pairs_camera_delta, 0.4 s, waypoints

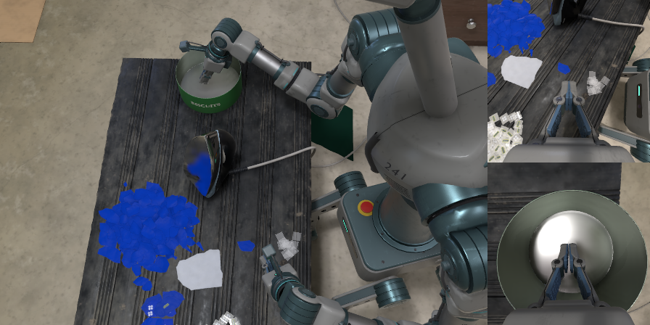R -120 -257 1549, -34 40 85, 4 -90 43, 1. L 55 240 1234, -27 -25 93, 90 -40 16, 0. Base. Camera 1323, -4 -44 -90

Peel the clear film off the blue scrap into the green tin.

R: position x=+0 y=+11 z=+25 rotation rx=+0.4 ry=-0.1 rz=+0.2 grip=-1 | L: position x=+0 y=-1 z=+0 | base forward=+0 left=+0 turn_left=+0.0
